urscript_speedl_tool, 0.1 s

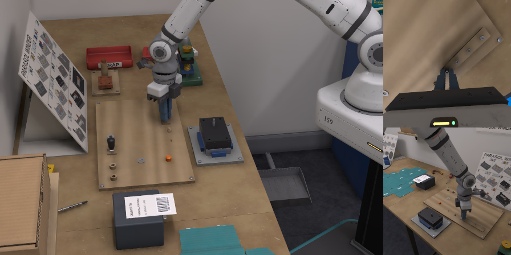R -73 997 1608, 1 100 0, 56 -1 83, 8. Base. Camera 1020, 0 54 84, 100 0 0

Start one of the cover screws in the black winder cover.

speedl(in_tool([-0.035, -0.003, -0.126, 0.00, 0.00, 0.00]), a=5)
rq_move(239)
set_base([0.000, 0.000, 0.00])
